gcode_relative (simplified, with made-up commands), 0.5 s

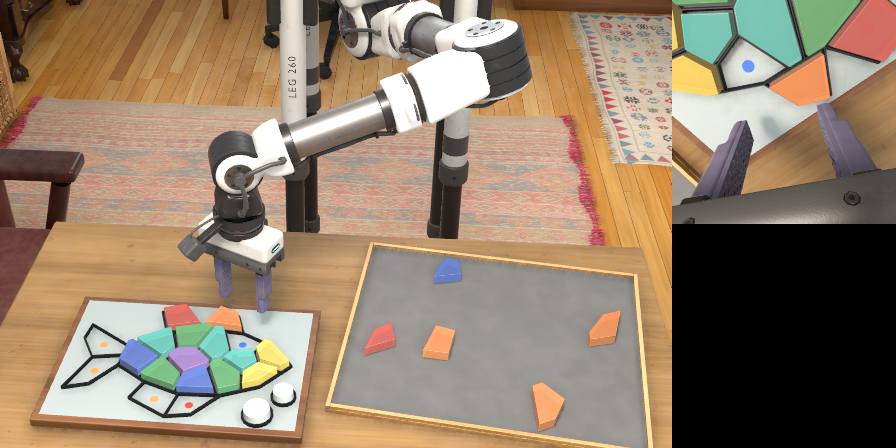R 680 -172 67, 1 -1 -100, -44 -90 0, 53. Base. Camera 1680 18 946, -80 -5 -60, -6 100 0

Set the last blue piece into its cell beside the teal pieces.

G91 G1 X-53.2 Y122.3 Z3.8 A0.3 B0.1 C-2.7 S46.4
